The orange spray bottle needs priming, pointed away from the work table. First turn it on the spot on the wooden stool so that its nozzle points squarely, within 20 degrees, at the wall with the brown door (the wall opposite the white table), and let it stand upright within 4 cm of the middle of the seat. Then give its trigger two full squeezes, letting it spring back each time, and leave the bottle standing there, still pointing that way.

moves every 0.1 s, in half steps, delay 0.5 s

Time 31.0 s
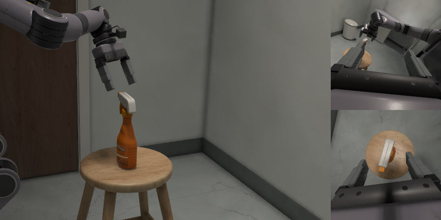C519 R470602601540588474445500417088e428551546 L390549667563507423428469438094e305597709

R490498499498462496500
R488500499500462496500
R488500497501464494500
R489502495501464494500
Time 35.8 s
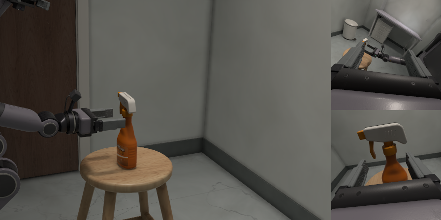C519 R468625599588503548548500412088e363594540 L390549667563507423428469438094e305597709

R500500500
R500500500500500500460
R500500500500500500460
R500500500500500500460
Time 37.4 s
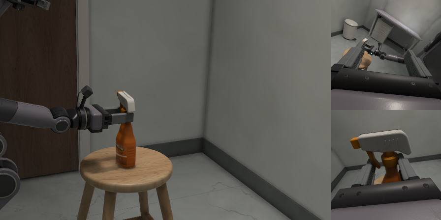C519 R475623603588503548548499412053e369594542 L390549667563507423428469438094e305597709

hold
R498502502
hold
R498500504500500500460e502498498
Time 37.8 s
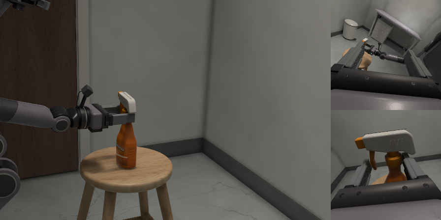C519 R475623603588503548548500412083e369594542 L390549667563507423428469438094e305597709

R498500502500500500460
R500500500500500500460
R500500500500500500465
hold
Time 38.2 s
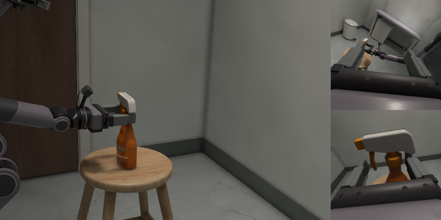C519 R475623603588503548548500412084e369594542 L390549667563507423428469438094e305597709

hold
hold
hold
hold
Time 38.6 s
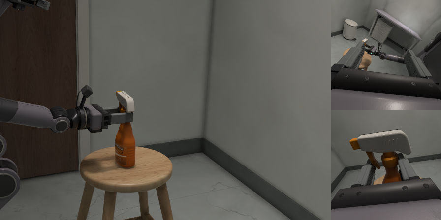C519 R475623603588504548548500412053e370594541 L390549667563507423428469438094e305597709

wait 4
R500496500
hold
hold
R500496500500500500540
R500496500500500498540
R500498500500500498540
R500500500500500500534
hold
hold
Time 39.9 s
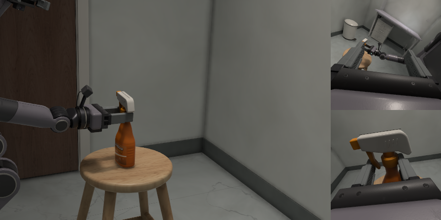C519 R475623603588504548548500412053e369594542 L390549667563507423428469438094e305597709

R496502498
R491504495
R479504488
R463506480
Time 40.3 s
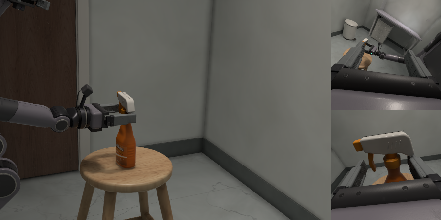C519 R475623603588503548548500412094e370594542 L390549667563507423428469438094e305597709

R451502473
R438496467
R429490464498500498500
R429484464
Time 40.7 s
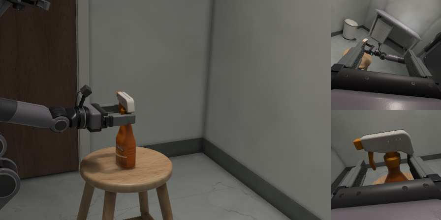C519 R474623603588504548548500412094e369594541 L390549667563507423428469438094e305597709

R436482467
R446480472
R463484480
R477488489
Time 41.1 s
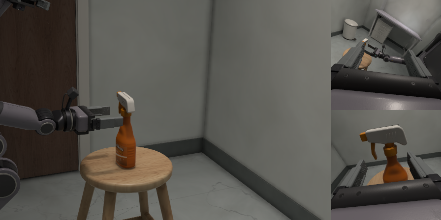C519 R463623597588504548548501412094e360591535 L390549667563507423428469438094e305597709

R487492493
hold
hold
hold
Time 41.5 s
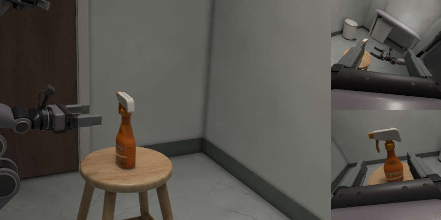C519 R449620590588504548548500412094e349584527 L390549667563507423428469438094e305597709

hold
hold
R500502500
hold
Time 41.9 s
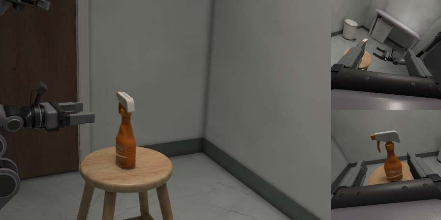C519 R446618588588504548548500412094e346581525 L390549667563507423428469438094e305597709

R500502500
hold
hold
hold
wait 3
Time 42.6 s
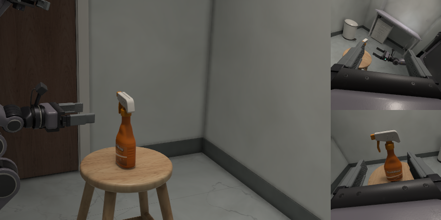C519 R446618588588504548548500412094e346582525 L390549667563507423428469438094e305597709

hold
hold
hold
hold
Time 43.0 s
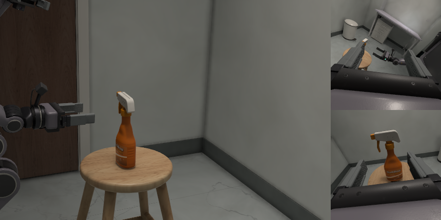C519 R446618588588504548548500412094e346582525 L390549667563507423428469438094e305597709

hold
hold
hold
hold
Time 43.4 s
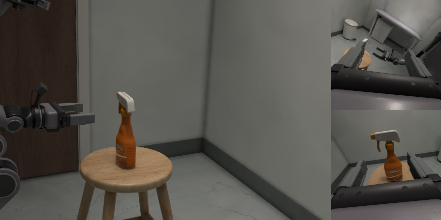C519 R446618588588504548548500412094e346582525 L390549667563507423428469438094e305597709

done
